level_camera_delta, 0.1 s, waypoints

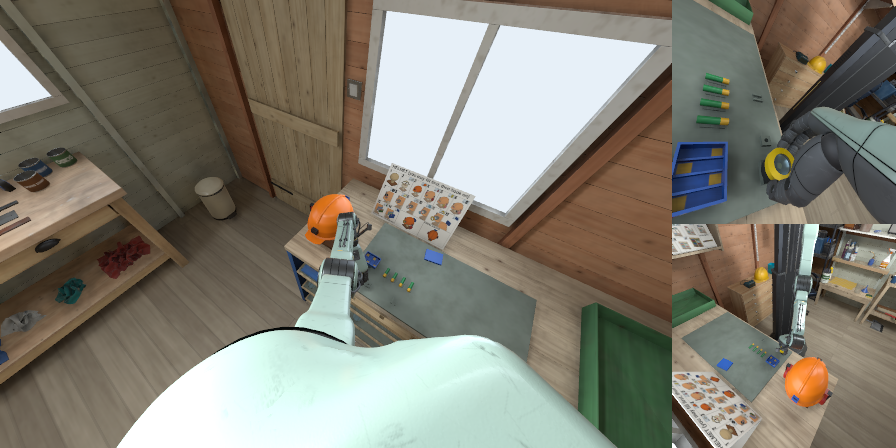R 96 920 446, 0 100 0, 28 0 -96, 51, tips 19 21 149, 31 91 150, 8 91 150, -14 52 67. Base. Head -36 52. Camera 980, 0 78 62, 100 0 0

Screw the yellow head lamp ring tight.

R499500500501463500509t500495500i500505500m500505500r500498503 B500500500 E501500
